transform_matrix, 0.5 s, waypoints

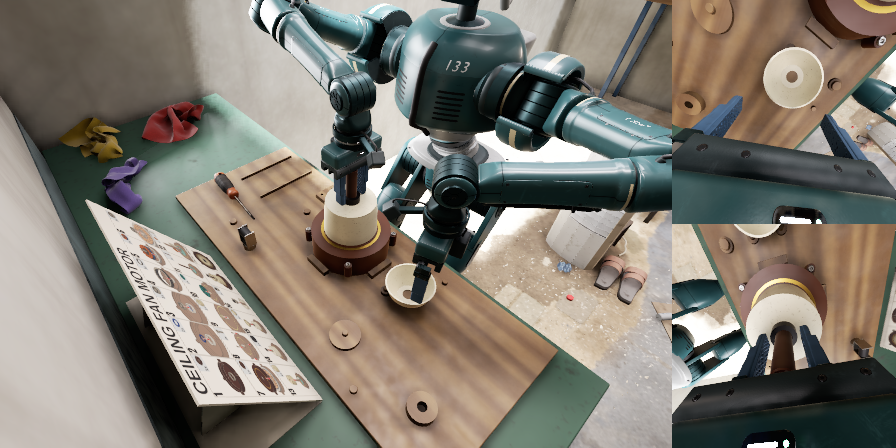R 385 43 995, 0 0 -100, 100 -3 0, 44. L 388 256 943, 1 -1 -100, -95 -33 0, 110. Base. Camera 784 460 1485, -46 -54 -71, -75 66 -1
right matrix: 0.030 1.000 -0.002 0.385 1.000 -0.030 0.004 0.043 0.004 -0.002 -1.000 0.995; gripper: 0.044
left matrix: 0.326 -0.945 0.006 0.388 -0.945 -0.326 -0.007 0.256 0.008 -0.004 -1.000 0.943; gripper: 0.110
base: 0.000 0.000 0.000

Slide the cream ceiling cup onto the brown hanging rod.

right matrix: 0.021 1.000 -0.002 0.386 1.000 -0.021 0.004 0.043 0.004 -0.002 -1.000 1.062
left matrix: 0.326 -0.945 0.006 0.388 -0.945 -0.326 -0.007 0.229 0.008 -0.004 -1.000 0.910
